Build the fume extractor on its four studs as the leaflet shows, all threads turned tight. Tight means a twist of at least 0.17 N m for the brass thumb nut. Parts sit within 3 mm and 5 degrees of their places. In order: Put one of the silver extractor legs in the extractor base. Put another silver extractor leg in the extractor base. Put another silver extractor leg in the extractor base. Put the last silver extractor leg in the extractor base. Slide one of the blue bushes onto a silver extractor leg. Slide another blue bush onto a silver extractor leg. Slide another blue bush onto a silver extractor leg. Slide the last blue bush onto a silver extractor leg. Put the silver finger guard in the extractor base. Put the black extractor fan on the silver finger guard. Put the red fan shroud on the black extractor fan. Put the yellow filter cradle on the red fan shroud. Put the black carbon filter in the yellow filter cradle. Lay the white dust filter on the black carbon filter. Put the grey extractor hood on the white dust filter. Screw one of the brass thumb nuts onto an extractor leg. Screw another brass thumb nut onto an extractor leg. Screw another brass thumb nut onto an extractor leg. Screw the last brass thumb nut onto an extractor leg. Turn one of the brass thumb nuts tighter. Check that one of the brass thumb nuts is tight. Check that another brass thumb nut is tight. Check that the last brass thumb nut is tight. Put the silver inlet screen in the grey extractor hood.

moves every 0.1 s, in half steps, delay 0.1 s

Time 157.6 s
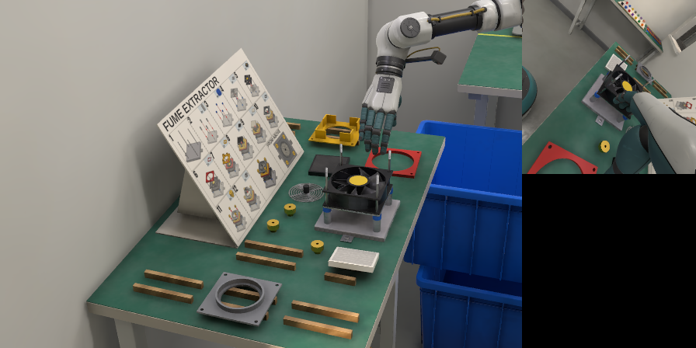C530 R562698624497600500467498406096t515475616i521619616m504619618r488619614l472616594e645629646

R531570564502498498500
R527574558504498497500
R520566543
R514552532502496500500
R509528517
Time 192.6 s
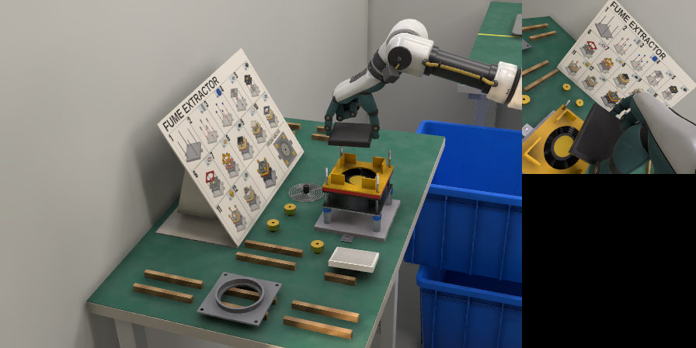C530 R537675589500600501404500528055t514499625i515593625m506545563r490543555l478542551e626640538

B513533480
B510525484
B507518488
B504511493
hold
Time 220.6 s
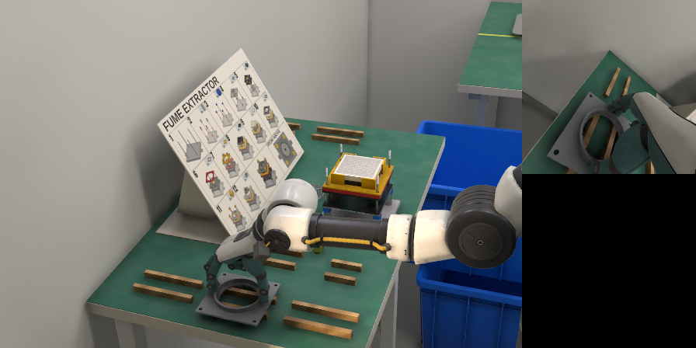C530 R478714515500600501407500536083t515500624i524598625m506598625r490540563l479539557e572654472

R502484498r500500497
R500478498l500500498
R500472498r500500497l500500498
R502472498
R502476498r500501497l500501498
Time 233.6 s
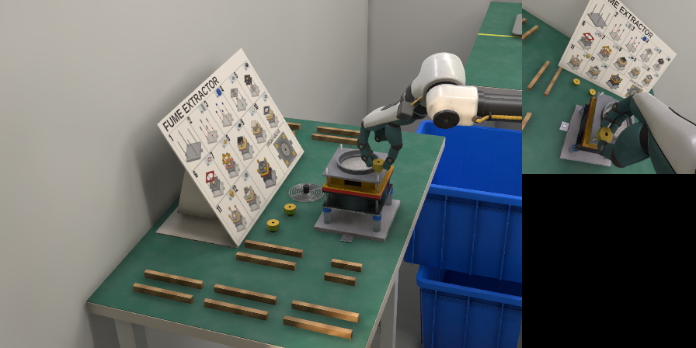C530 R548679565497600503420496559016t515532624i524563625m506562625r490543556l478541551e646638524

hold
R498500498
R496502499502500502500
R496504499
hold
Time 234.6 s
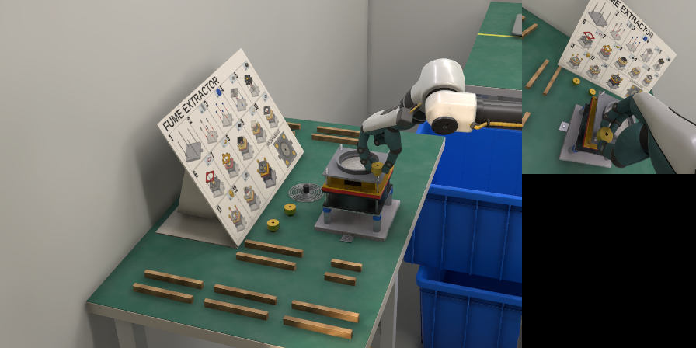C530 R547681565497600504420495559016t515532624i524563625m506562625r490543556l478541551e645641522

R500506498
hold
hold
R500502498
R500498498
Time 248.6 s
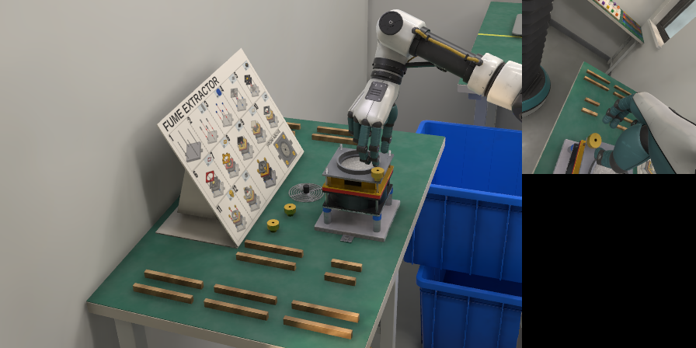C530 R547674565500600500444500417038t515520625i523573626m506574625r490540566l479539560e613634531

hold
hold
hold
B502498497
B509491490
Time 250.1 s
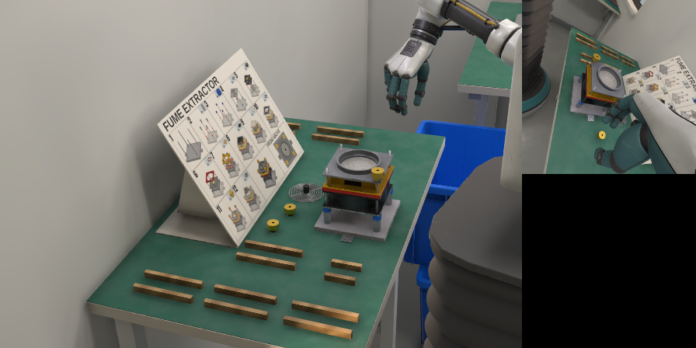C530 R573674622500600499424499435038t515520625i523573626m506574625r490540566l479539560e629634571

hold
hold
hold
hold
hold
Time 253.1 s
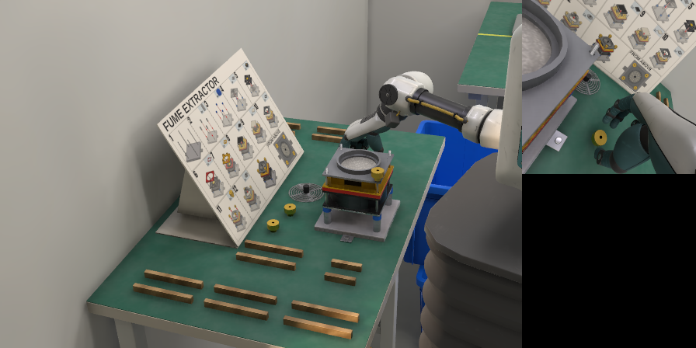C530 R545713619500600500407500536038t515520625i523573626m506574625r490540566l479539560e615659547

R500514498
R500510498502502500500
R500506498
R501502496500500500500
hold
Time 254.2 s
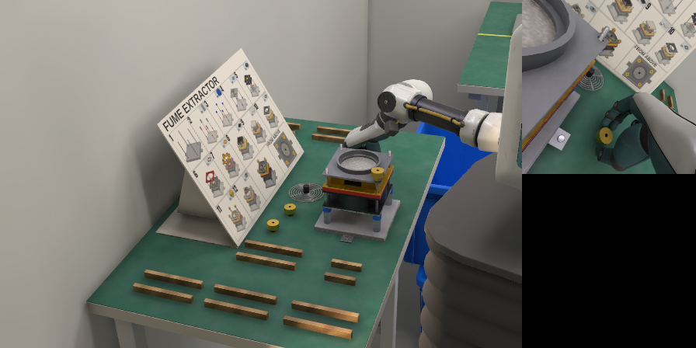C530 R545717619500600500407500536028t515525625i523567626m506568625r490540566l479539560e614659547

Rt500505500i500494500m500495500
Rt500505500i500493500m500495500
Rt500500499i500499499m500495500
Rt500500499m500495500
Rt501506499i500495499m500499500
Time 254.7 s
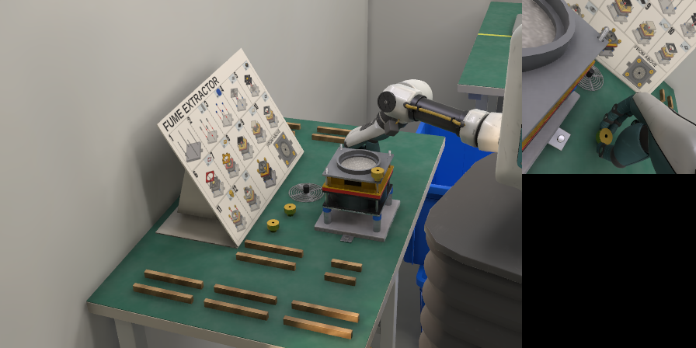C530 R545716619500600500407500536019t514527625i524562626m506561626r490540566l479539560e614659547

Rt501513498i499492499m500498499r500500498l500500498
Rt501514497i499492498m500498498r500500497
Rt501515496i498491497m500496497l501500497
R500494498t502515496m500495497r500500497
R500488498r500500497l501501497
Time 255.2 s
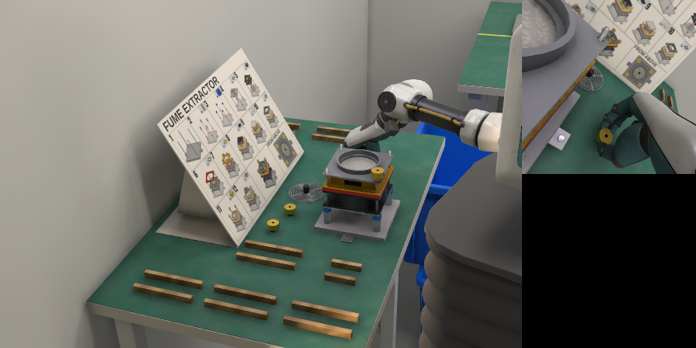C530 R545717619500600500407500536016t514530625i524561626m507561625r490540563l479539557e614659547

R500480498i498490497
R500474498t503515496r500500497l500500498
R500472498r500500497l500500498
R500474498
R502480498r500501497l500501498
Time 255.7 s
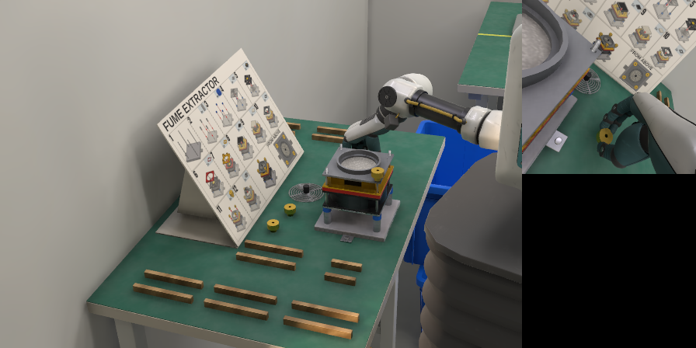C530 R545711619500600500407500536016t514530625i524561626m507561625r490540559l479540553e615659547

Rl500501498
Rt503517495i498489496m499494498
Rt503519494i498488496m499493498r499501499l500501499
Rl500501499
Rr499501499
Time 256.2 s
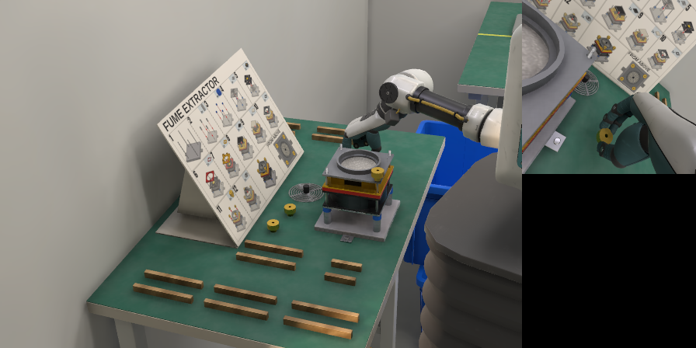C530 R545711619500600500407500536016t514530624i525560626m506561625r490541557l478541551e616659548

Ri497488496m500493497r500502499
R498496498
hold
hold
hold
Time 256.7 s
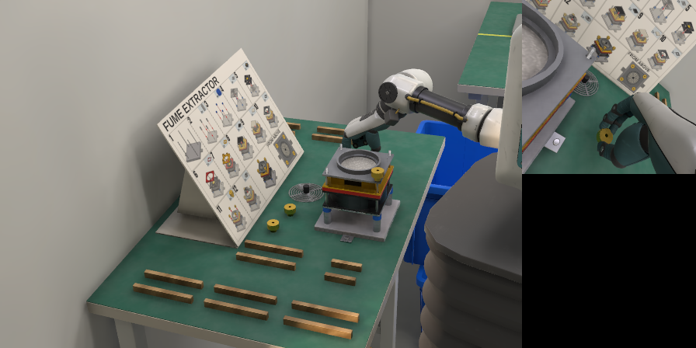C530 R545711619500600500407500536015t514530624i524560626m506561625r490543556l478542551e615659548

R493480495500494500500
R484460493500488500500
R472436491500480502500
R465422486500474502500
R459410485500470502500
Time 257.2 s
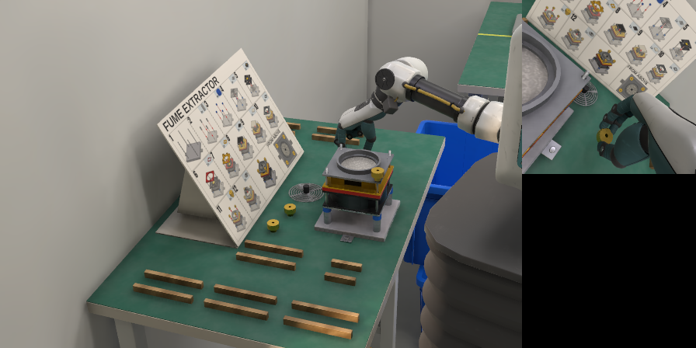C530 R539698617499600500402499521015t514530624i524560626m506561625r490543556l478542551e613657551

R460408479498468500500
R464410468498466500500
R470414455498466500500
R485428436498468500500
R497450425498472500500
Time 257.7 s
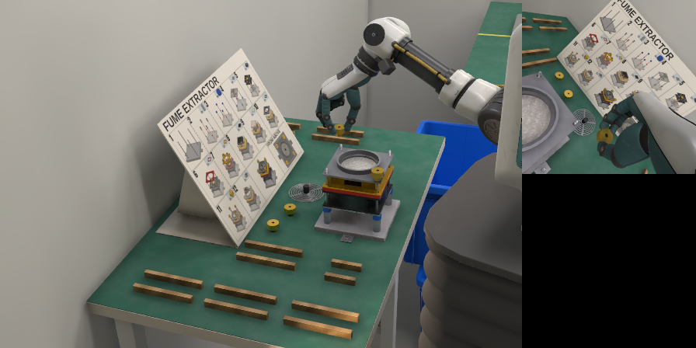C530 R532677606499600499400499492015t514530624i524560626m506561625r490543556l478542551e606652555

R505484436498480500500t503518495i497487495
R505510459498488500500
R503514481
hold
R500498498
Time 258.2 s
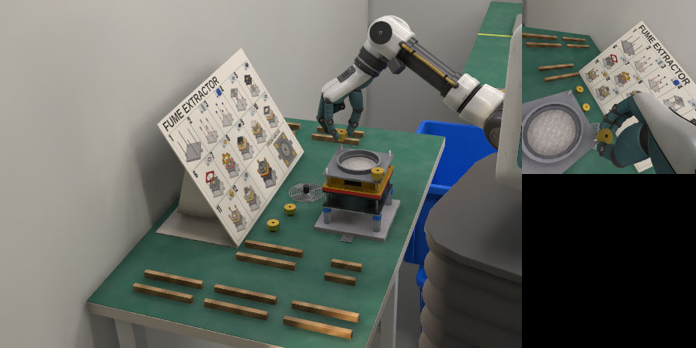C530 R532679599499600498401499485016t514530625i524560626m506561625r490543556l478542551e608655552

hold
hold
R499500496
R497502496498500500500
R497502496
R499500496
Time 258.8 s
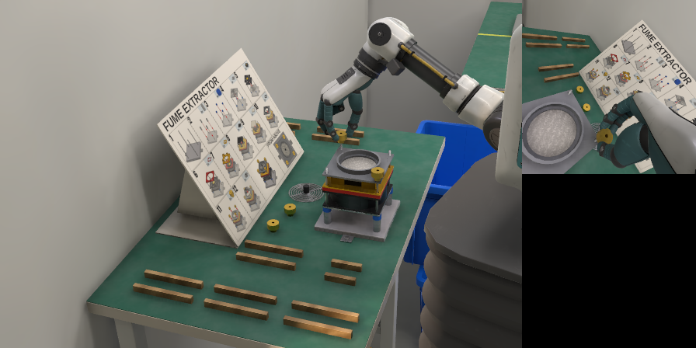C530 R532680599499600497401498485016t514530625i524560626m506561625r490543556l478542551e608655552

R501502496
R501504496
R499506496
R499506496
R500504498
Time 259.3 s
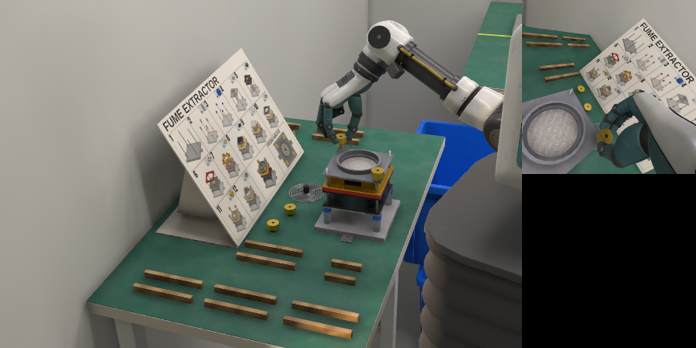C530 R532682599499600497401498485016t514530625i524560626m506561625r490543556l478542551e608656551

hold
hold
hold
R501498496
R501502496
R500502498
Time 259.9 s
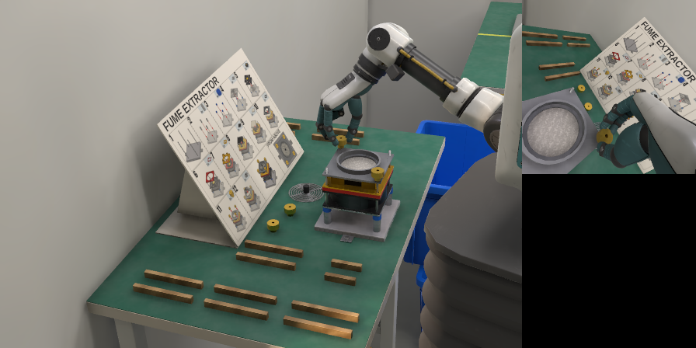C530 R532683599499600497401498485016t514530625i524560626m506561625r490543556l478542551e608656551

R500502498500508500500
R499500496500542500500i498487495m500495498
R499500496502582500500
R500500498502602500500
R500500498500608500500
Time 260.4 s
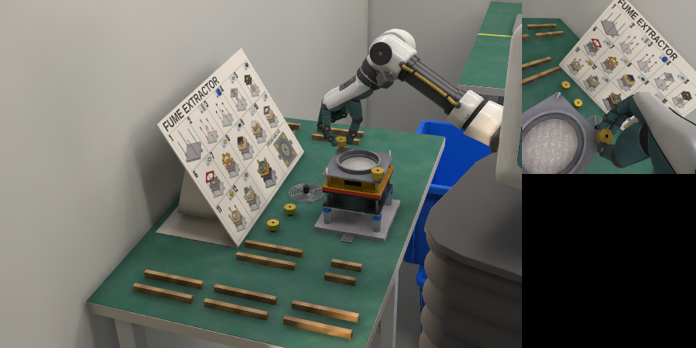C530 R532683599498600499408498540015t513530625i525559625m506561625r490543556l478542551e609662541

R500500498500610500500
R500500498502610500500
R500500498502610500500t506518495
R500500498500608500500
R500500498500610500500
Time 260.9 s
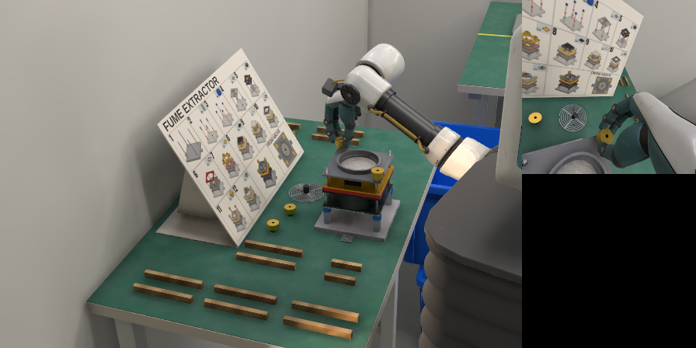C530 R532683599497600501472498596015t514530625i525559625m506561625r490543556l478542551e591665522

R500500498502608498500
R500500498502608498500
R500500498500610498500
R500500498500610498500
R500500498500604498500
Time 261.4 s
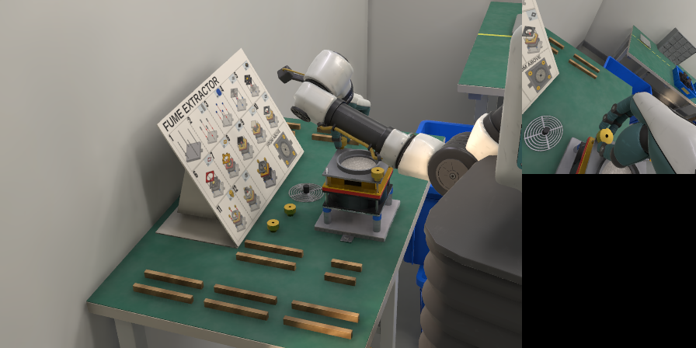C530 R532683599499600503562499578015t514530625i525559625m506561625r490543556l478542551e573655524

R500498498502566498500
R500498498502526500500
R502498498500506500500
hold
hold
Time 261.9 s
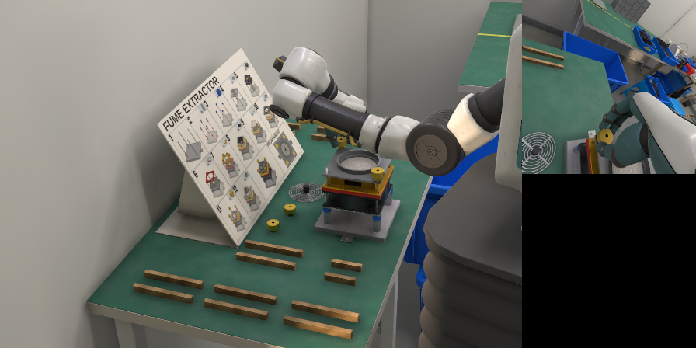C530 R532683599500600503582498557015t514530625i525559625m506561625r490543556l478542551e568650529

Rt503509498i498493498m500497499
Rt499500500i500500501m500500501
Rt500498500i500502500m500502500
Rt500496500i500504500m500504500
Rt501491499i501512499m500511499r500499502l500499501
Rt501489500i500516499m500514500r500496504l501497503
Rt501493500i499511500m500509500r500499505l501498505
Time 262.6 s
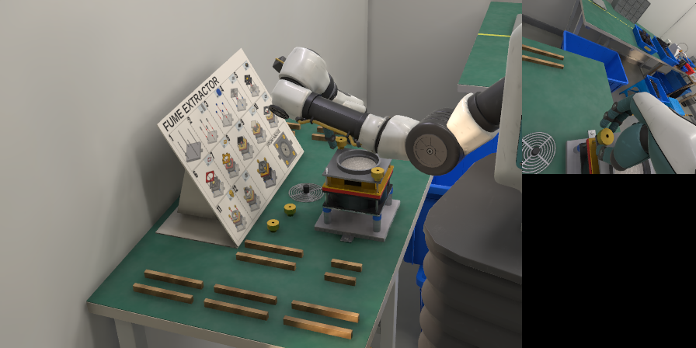C530 R532683600501600503582498557035t514521624i526570625m506571625r490542557l478540552e568650529

Rt501498500i498504500r500499503
Rr500501505l500500502
Rl500501503
R500496498498488500500l500500503
R498494498496466501500r500500502
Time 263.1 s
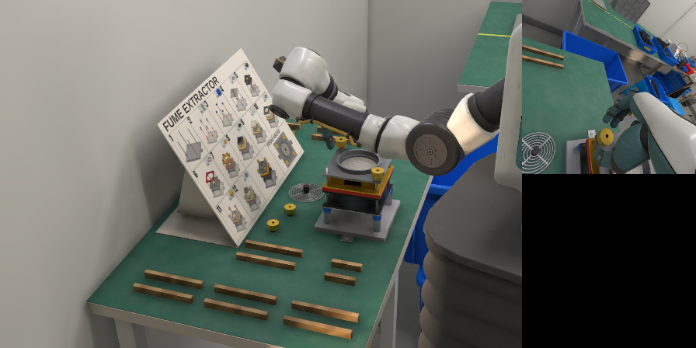C530 R532683600500600502581498559041t515519624i524575625m506575625r490541564l478540557e569650528

R499492508496458499500
R504494524501466496500r500499501l500500501
R508496535505476495500r500499501
R510498535504482497500
R517496529502484500500t500504500
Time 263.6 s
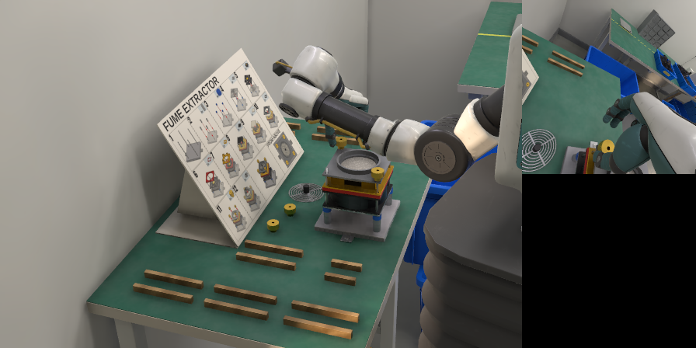C530 R533683606502600502561497579045t517515625i524575625m506575625r490540566l478539559e573653529

R524496522500484500500t498506499
R528496509500482500500t497507499
R528496497502482500500t494507499
R519498480502482500500t492504499
R509498470500482500500t492500500
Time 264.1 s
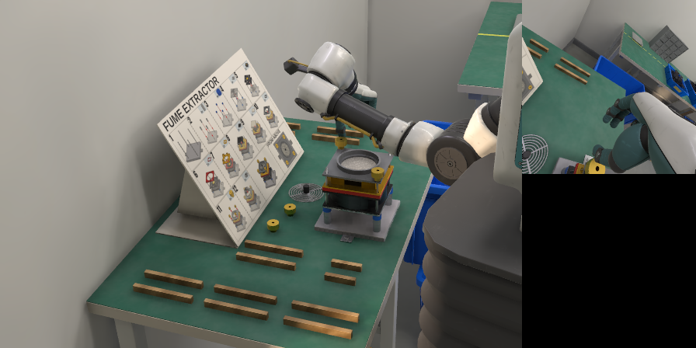C530 R539683608502600503547496588035t515525623i524575625m506575625r490540566l478539559e579658529

R494498467500482500500
R484498468500482500500t498495501
R475498474500482500500t500494501
R471498483500482500500t502493501
R469498495500484500500t505494501
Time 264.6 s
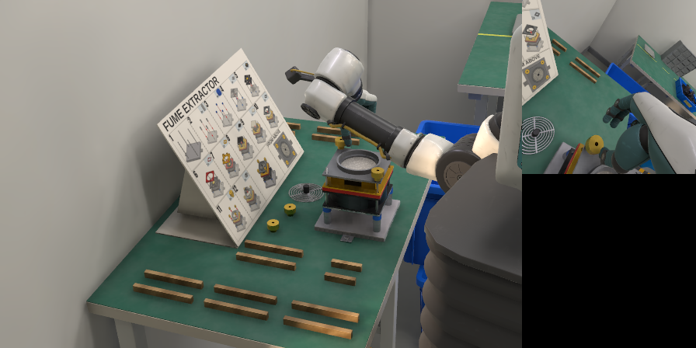C530 R535683602501600503534496594039t508521624i524575625m506575625r490540566l478539559e580660523

R471496509500484500500t507496501
R481496522500484500500t506499500
R491496530500482502500t505502500
R501496530500482502500
R511496527502482500500t501506500
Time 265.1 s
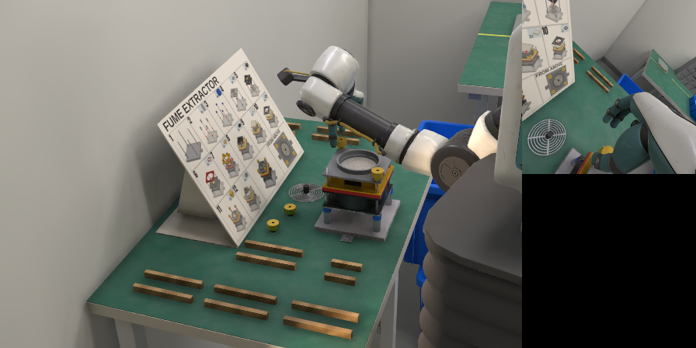C530 R530683607500600503519497598047t518513625i524575625m506575625r490540566l478539559e580659527

R520496519502484500500t498508499
R524496508500484500500t496508499
R525498494500482500500t492506499
R521498478500482500500t492502500
R513500467500482500500t492498500
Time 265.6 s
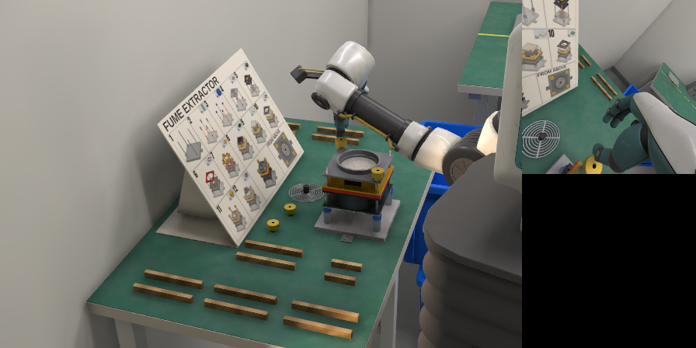C530 R535682609500600504503496600032t516527623i524575625m506575625r490540566l478539559e586662527

R501500461500482498500t494495501
R489500461500482498500t496491501
R478500467500482500500t500489502
R472500481500482500500t503489501
R468498493500482500500t506493501
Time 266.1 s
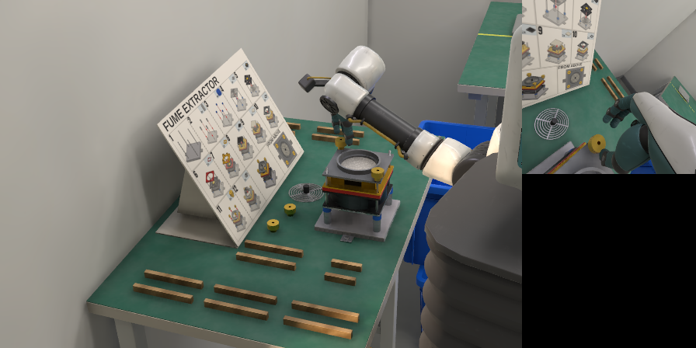C530 R532683602500600504488496599042t508517624i524575625m506575625r490540566l478539559e587663522

R471498509500482500500t507498501
R479498522500484502500t505501500
R488496522500488502500t504503500
Rt501507500
R500496502500498500500t499509500
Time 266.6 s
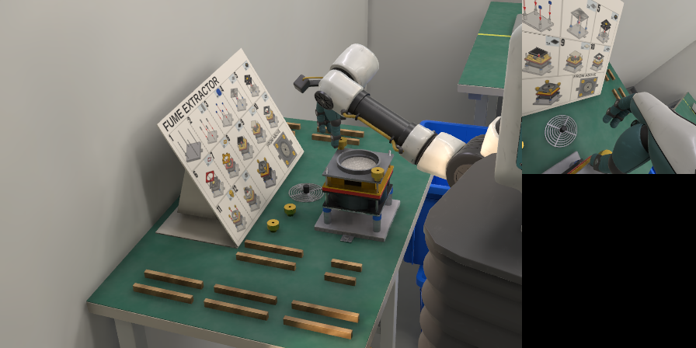C530 R527683606499600504476496597048t518511625i524575625m506575625r490540566l478539559e586662526

Rt498510499
Rt497509499
Rt496508499
R503496506500496500500t495507499
R505496517500488500500
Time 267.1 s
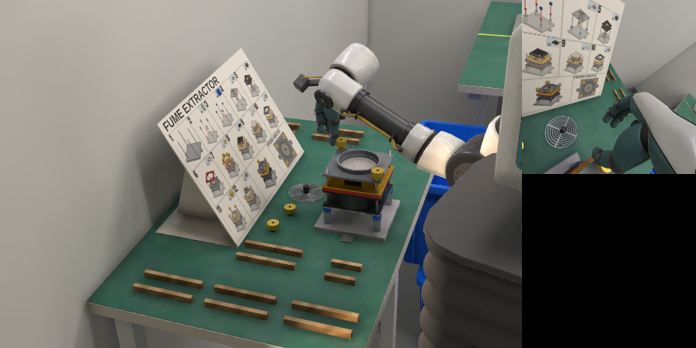C530 R527683606499600503475497597039t518520624i524575625m506575625r490540566l478539559e586662526

R512496520500484500500t494504499
R519498513500482500500
R522498498500482500500t498497500
R522496486502482500500t501495501
R516496475502484500500
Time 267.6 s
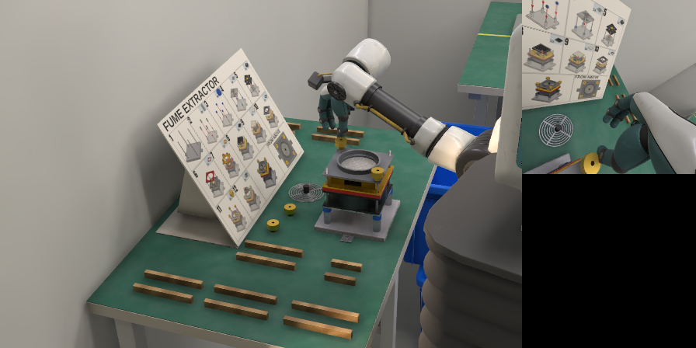C530 R531683609499600504460496592035t513525623i524575625m506575625r490540566l478539559e593663530

R510498466500484500500t502494501
R501498461498482500500t503491501
R491498463498482500500t504490501
R479498471500484500500t507492501
R471498483500484500500t507496501
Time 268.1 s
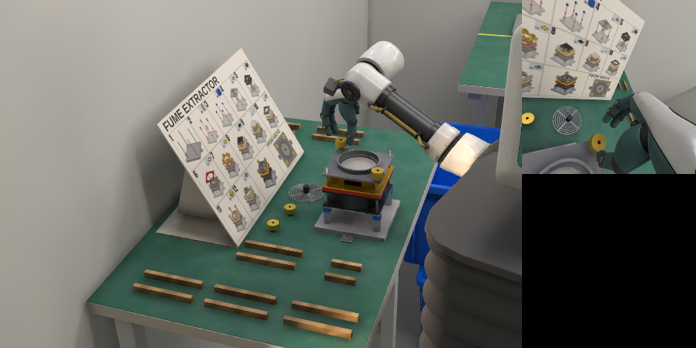C530 R531683602498600503447496584044t514516624i524575625m506575625r490540566l478539559e595665526

R469498497500482500500t504499501
R471496511500482500500t501502500
R479496520500484500500t498504500
R484496525500484500500t497506499
R496496523500482500500t495507499
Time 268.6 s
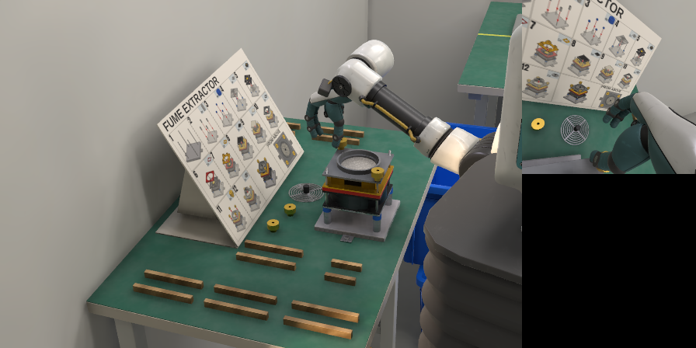C530 R524683604498600502434497575045t520515625i524575625m506575625r490540566l478539559e592663531

R510496521500482500500t493506499
R522496512500482500500t491505499
R528496499500482500500t491501500
R530498485500482500500t494497500
R526498473502482500500t497495501
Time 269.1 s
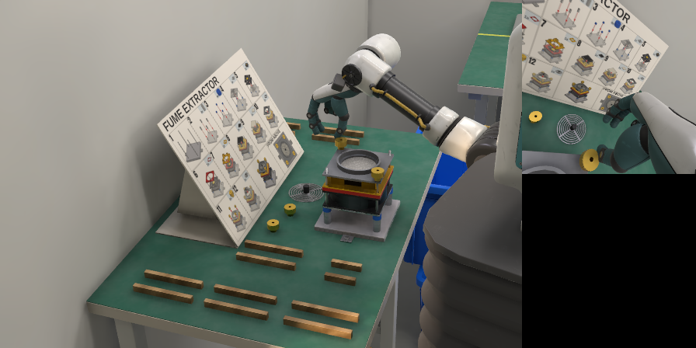C530 R528683607497600502423497564034t511525623i524575625m506575625r490540566l478539559e599663536

R516498467500482500500t500494501
R504498465500482500500t502494501
R491496469500482500500t504496500
R479496475500484500500t506498500
R473496486500484500500t506500500
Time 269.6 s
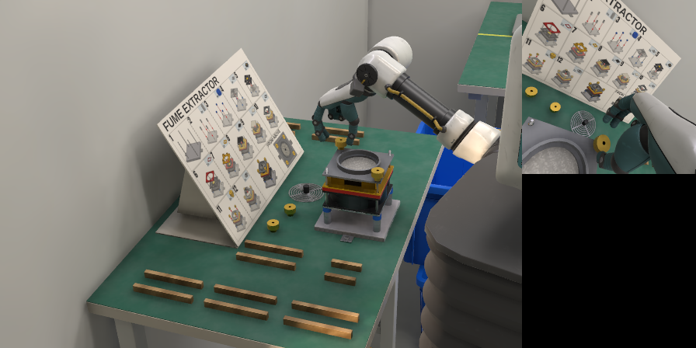C530 R528683599497600502413497550045t513515624i524575625m506575625r490540566l478539559e602664534

R467496498500482500500t505503500
R469496508500482500500t503505500
R473496517500482502500t501508500
R484496523500482502500t498510500
R498496525500482500500t496509499
